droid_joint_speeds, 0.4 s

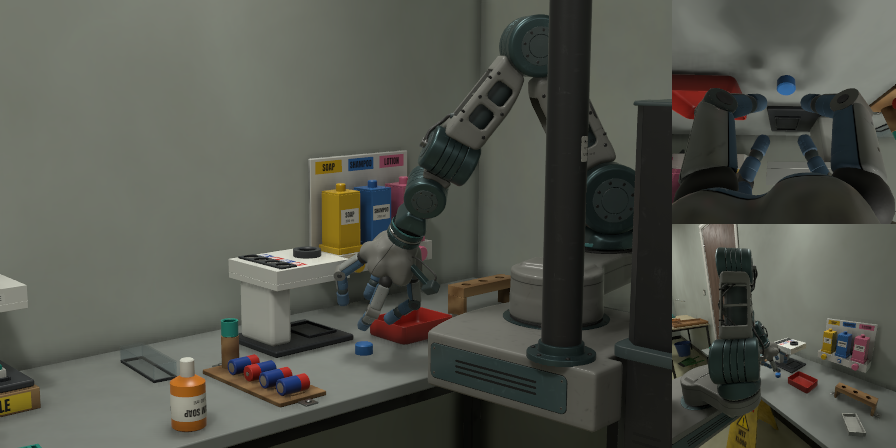R joints 81 -129 19 133 25 5 -2, 439 18 85, 54 -3 -84, 62 68 38, 67, tips 0 -43 157, 43 0 158, 0 43 157, -43 0 157. Torso joints 566. Base. Camera -803 1274 528, 71 -68 -16, -69 -72 -1

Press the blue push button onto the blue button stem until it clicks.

[-0.01, -0.01, 0.03, 0.00, 0.01, -0.01, 0.03, 0.59, 0.000, 0.000, 0.000, 0.000, 0.000, 0.000, 0.000, 0.000, 0.000, 0.000, 0.000, 0.000, 0.000, 0.000, 0.000, 0.000]
